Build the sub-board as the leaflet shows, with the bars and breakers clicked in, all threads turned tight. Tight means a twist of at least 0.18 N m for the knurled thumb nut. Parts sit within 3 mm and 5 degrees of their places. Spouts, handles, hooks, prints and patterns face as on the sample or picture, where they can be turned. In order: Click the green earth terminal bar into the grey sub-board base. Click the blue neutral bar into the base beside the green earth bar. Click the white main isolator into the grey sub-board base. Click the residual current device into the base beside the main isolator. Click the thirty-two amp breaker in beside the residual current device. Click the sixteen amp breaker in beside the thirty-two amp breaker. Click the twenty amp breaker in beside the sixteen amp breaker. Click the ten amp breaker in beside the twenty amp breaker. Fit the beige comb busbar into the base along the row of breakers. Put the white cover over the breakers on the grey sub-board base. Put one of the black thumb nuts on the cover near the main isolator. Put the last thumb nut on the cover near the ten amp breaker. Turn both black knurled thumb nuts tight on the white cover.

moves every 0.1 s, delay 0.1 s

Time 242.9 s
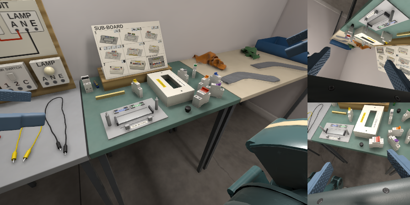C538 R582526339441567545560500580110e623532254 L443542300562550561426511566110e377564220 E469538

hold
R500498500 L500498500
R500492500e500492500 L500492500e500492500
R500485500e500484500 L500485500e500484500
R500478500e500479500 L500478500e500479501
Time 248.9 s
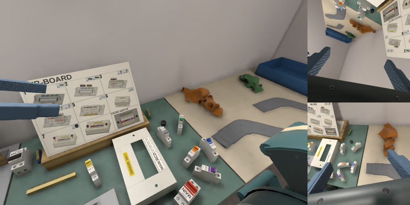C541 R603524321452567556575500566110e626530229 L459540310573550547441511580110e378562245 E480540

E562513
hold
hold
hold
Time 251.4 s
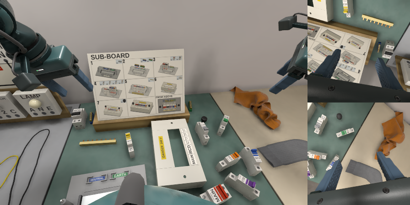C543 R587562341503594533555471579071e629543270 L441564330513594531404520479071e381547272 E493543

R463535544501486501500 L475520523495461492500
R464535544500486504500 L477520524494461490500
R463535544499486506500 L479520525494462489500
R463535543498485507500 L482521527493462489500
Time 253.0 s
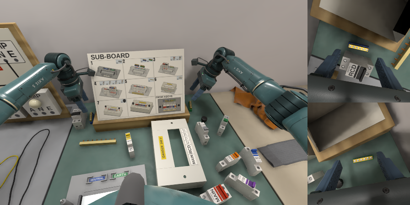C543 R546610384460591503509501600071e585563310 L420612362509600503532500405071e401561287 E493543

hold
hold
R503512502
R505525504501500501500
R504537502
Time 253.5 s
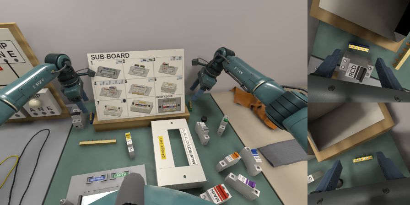C543 R547615385459591504509500600071e584564310 L420611362509600503532500405071e401561287 E493543

R502540501
R500533500
R500522500
R500510500
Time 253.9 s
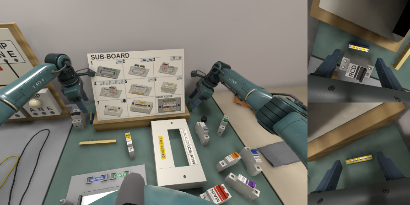C543 R548628386459591504509500600071e580568310 L420611362509600503532500405071e401561287 E493543

hold
hold
R500500500500500499460
R500500500500500499460
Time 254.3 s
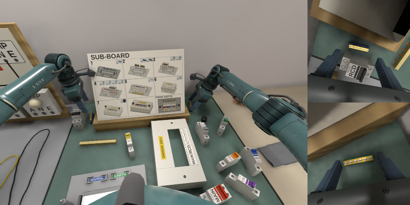C543 R548629386459591504509500600066e580568310 L420611362509600503532500405071e401561287 E493543

R500500500500500500460
R500500500500500500460
R501500500500500500490
R500500500500500500490
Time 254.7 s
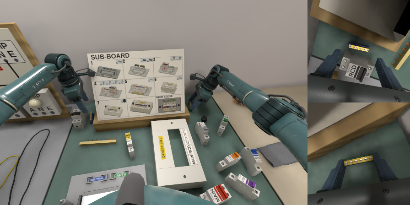C543 R548629386459591504509500600056e579568310 L420611362509600503532500405071e401561287 E493543

R500500500500500500490
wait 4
R500487500
R500472500
R501454500
R500443500
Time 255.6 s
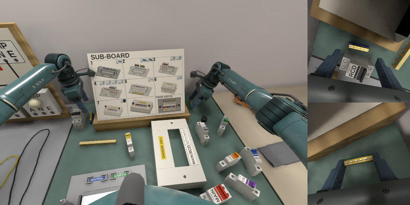C543 R548621385460591504509500600056e584565309 L420611362509600503532500405071e401561287 E493543

R500438500
R499442499500501500500
R497455492502503497500
R495470484504506494500
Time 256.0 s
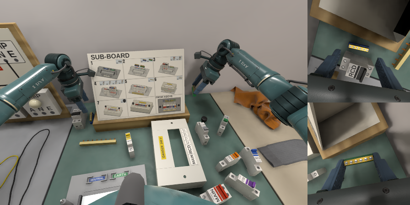C543 R548597385460592505510499599056e589557309 L420611362509600503532500405071e401561287 E493543

R492485474506510492500
R488495467507513491500e527511480
R483502460507515491500
R477505453506518492500
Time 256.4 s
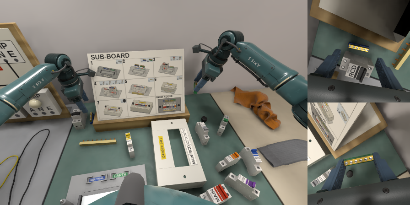C543 R544592373473594519525487596056e600560302 L420611362509600503532500405071e401561287 E493543

R472508446504520494500
R467510444502520498500
R464510445501519502500
R460510446499519505500
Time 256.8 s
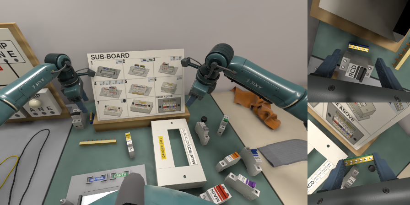C543 R533595351486594531549480585056e603565299 L420611362509600503532500405071e401561287 E493543

R458510447497519507500
R456510449495519508500
R453509452495519509500
R450509454496518509500e461520512
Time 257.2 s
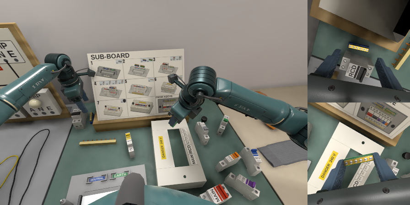C543 R516599329485594530572489569056e592573301 L420611362509600503532500405071e401561287 E493543

R449510456497518509500e459506517
R448510459498519508500e454492523
R447512463500519506500e445484525
R447515466503519504500e434480523
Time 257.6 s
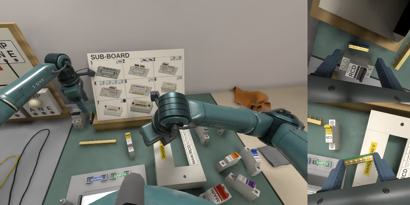C543 R495603311482593531588501548056e572572310 L420611362509600503532500405071e401561287 E493543

R448520470506519502500e426478517
R453528475509518500500e422477508
R461533481510515499500e428480499
R476532488507509499500e452486496
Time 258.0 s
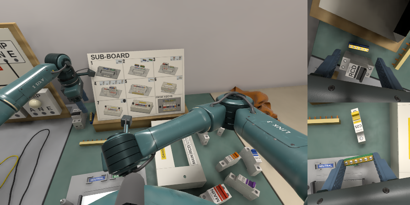C543 R474614299490589544597499524056e541564313 L420611362509600503532500405071e401561287 E493543

R489525495503504500500e475492496 L500500500
R497513499
R500504499500500500500
R500500499
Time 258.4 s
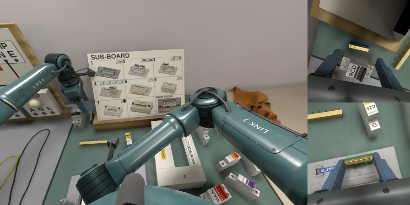C543 R470623297493587548598498518056e534562312 L420612362509600503532500405071e401561287 E493543

R500500499500500500500
R500501499 L500504500
R500507496 L500515500
R500511494500500499500 L500528500500501499500
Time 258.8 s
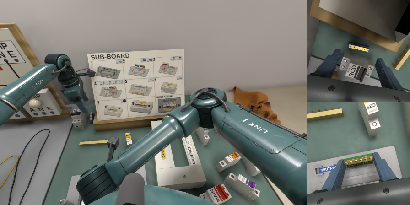C543 R470624296493587548598498518056e534563312 L420614362509600503532500405071e401562287 E493543

R500510495 L500538500
R499506498 L500538500
R498503497 L500530500
R497503496498500500500 L500518501500500500460
